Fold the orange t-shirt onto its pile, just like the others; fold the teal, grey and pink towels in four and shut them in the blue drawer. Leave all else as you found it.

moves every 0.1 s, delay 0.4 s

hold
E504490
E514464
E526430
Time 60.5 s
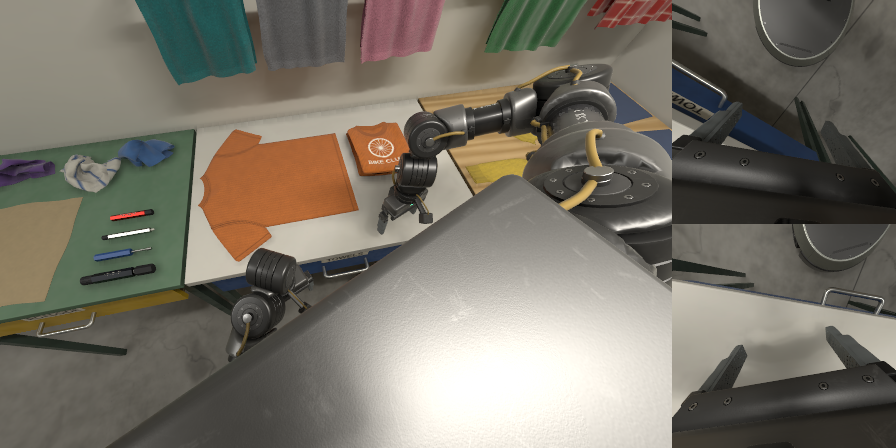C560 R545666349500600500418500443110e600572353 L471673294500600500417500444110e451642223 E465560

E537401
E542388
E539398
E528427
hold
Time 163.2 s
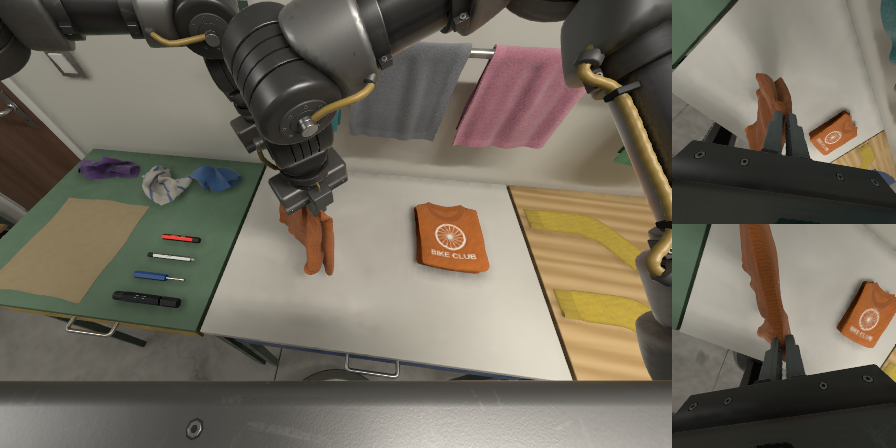C554 R492600330507597523584482551007e542504317 L472600362516598508583482552007e410519324 E500554

R514497522503483497500 L498497505503482497500
R513497523504483497500 L499497505503482497500
R513498523504483497500 L500498504503483497500e497500499
R511498522503483496500 L500498504503483496500e498499499
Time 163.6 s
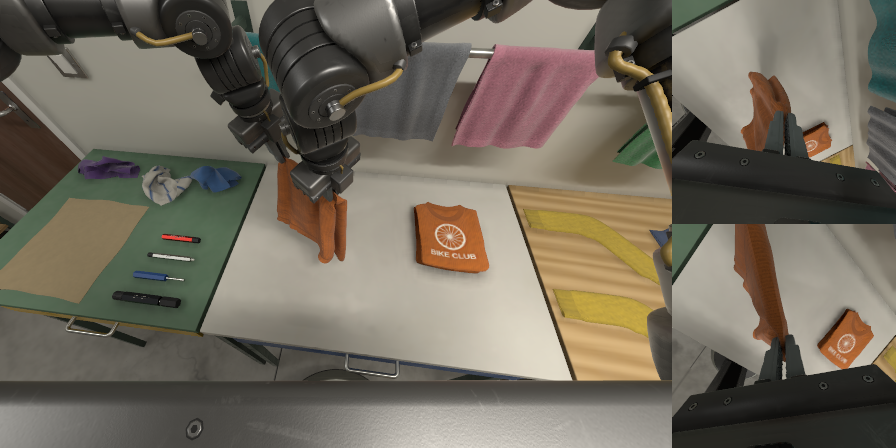C554 R499598340505595529568475569007e548502318 L472598365518597517566475571004e407521323 E500554

R509499522503483497500 L499499503503483496500e499499499
R508499522504483498500 L499499503504483498500
R507499523505483499500 L500500503504483499500
R507499523505483500500 L502499503504482500500
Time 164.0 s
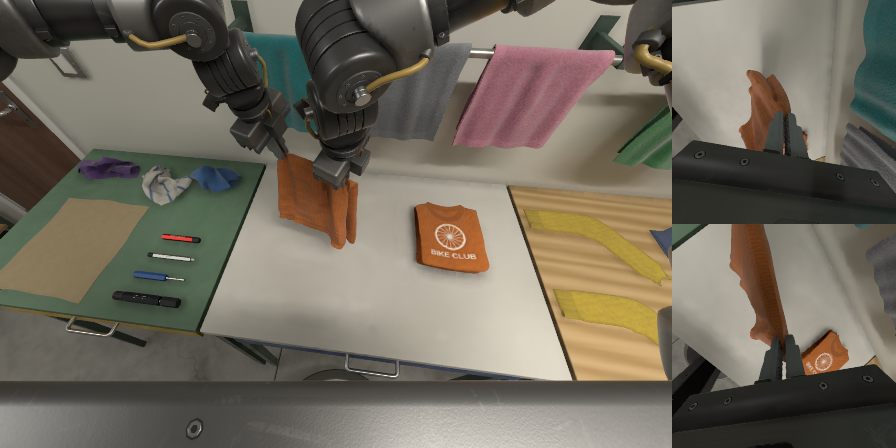C554 R504597349502594535549469582007e555502318 L471597367517595526546469583004e405521323 E500554

R507500523504483501500 L503499502504482500500e517491502
R507500523504482501500 L504499502505482501500e522485501
R507499524504482500500 L504499502505482501500e524485501
R505499523505482500500 L506500501504482500500e526486501
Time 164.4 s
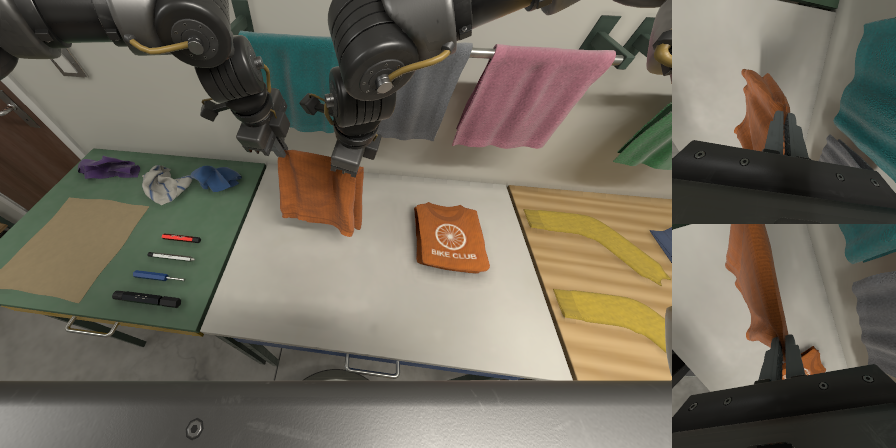C554 R508597358496592540528463589007e562502319 L471597368513593534525463590004e406520323 E500554

R505499523505483500500 L506500500504482500500e529485500
R504500523505483501500 L506500500504482500500e533483498
R504500524504482501500 L507500500504482500500e534485498
R504500525504482500500 L509500500504482500500e535489498
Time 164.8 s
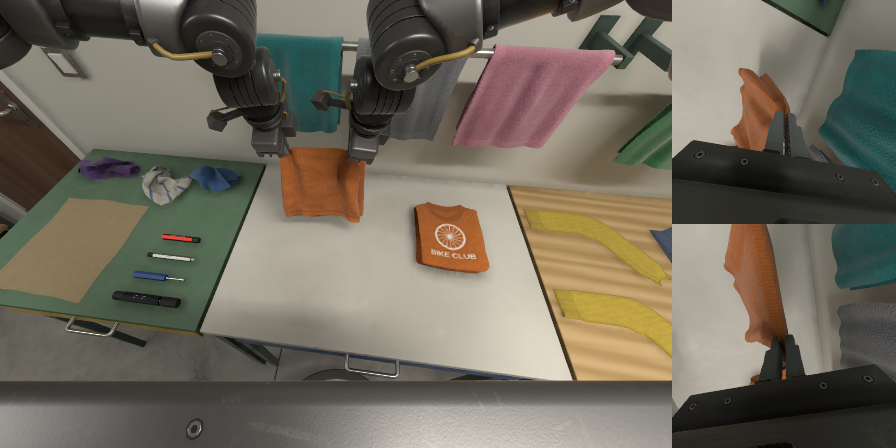C554 R510597367486590542506458591006e570505321 L472596369503591542503458591004e414516324 E500554

R504499524504482500500 L510500500504482500500e537491498
R502500524505483500500 L509500499504482500500e538491496
R502500523505484501500 L508499499504483500500e535494497
R501500515503489500500 L505500498503489500500
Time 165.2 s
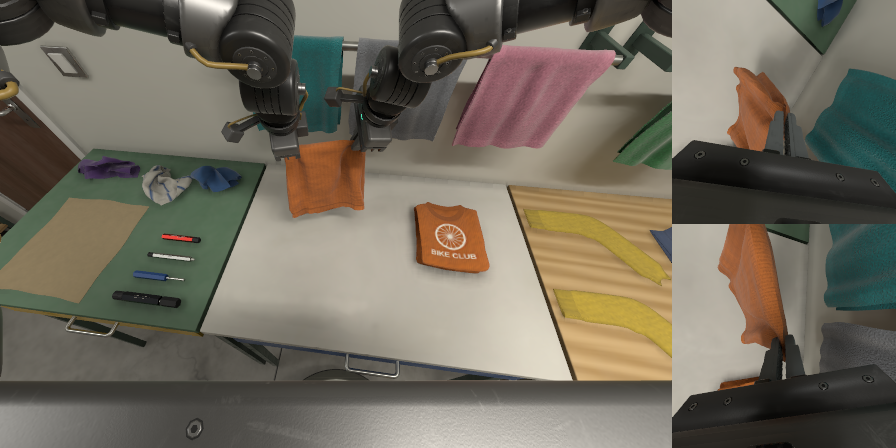C554 R512597375476587543488454588006e578509322 L474597369494588546483453587004e426510323 E500554

L503500499
hold
hold
hold
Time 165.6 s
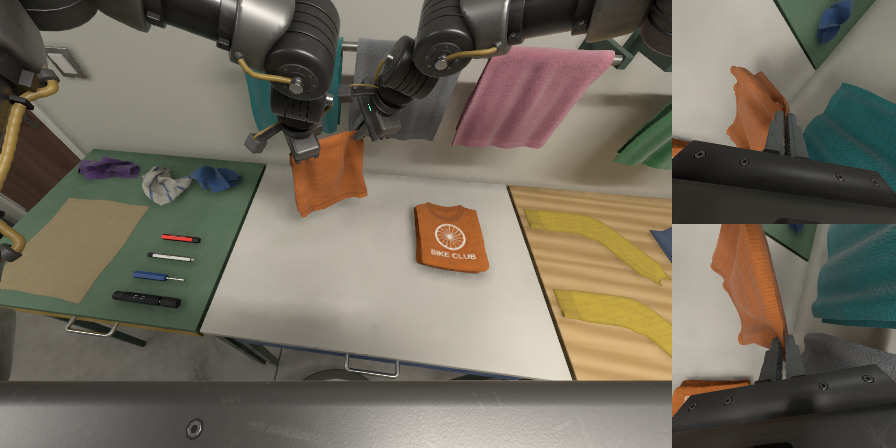C554 R513597386465584541467448579006e583513323 L478597369481586548462448577004e440507322 E500554

hold
L501500500
hold
L500500500
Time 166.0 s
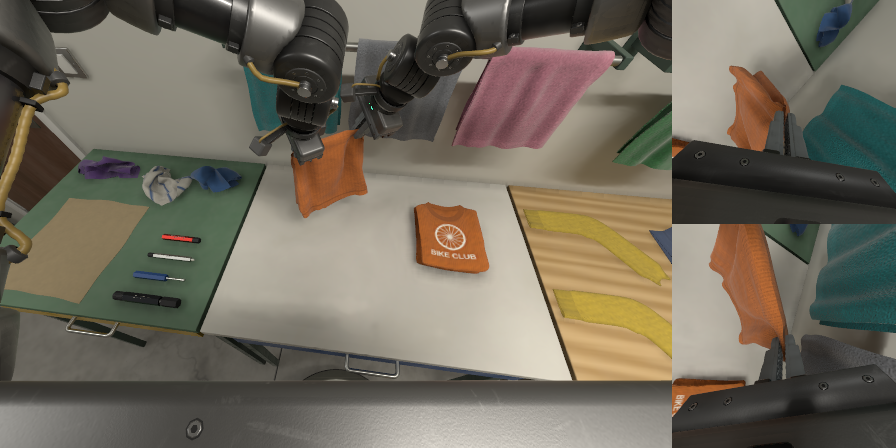C554 R513597387465584541465448578006e583514323 L479597369480585549460448575004e443508322 E500554

hold
hold
hold
hold
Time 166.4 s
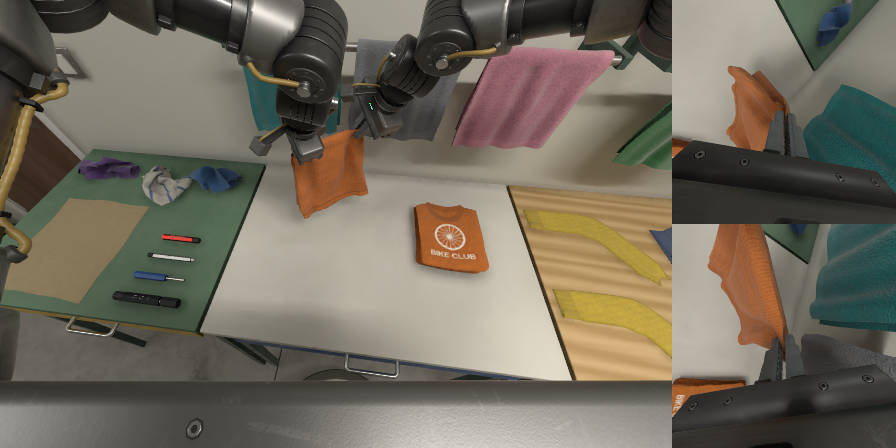C554 R513597387465584541465448578006e583514323 L479597369480585548460448576004e442508322 E500554

hold
hold
hold
hold
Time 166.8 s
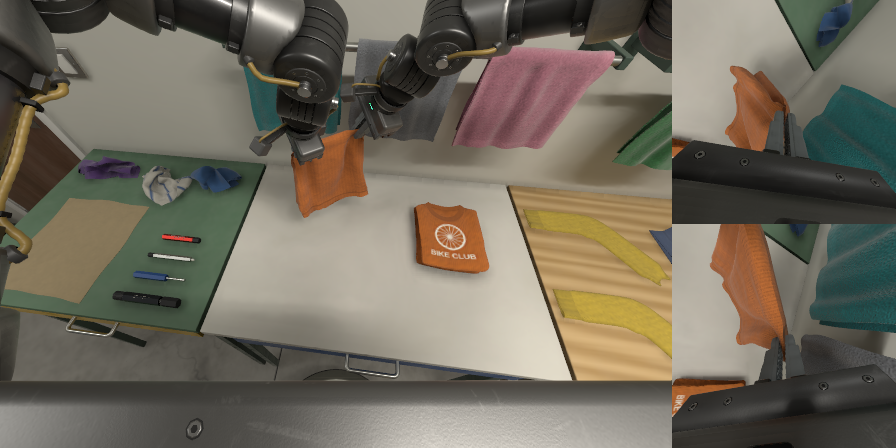C554 R513597387465584541465448578006e583514323 L479597369480585549460448576004e442508322 E500554

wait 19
B500500494
B500500482
R501500499 L501499500 B500500466
R503500499 L503499500 B500500453
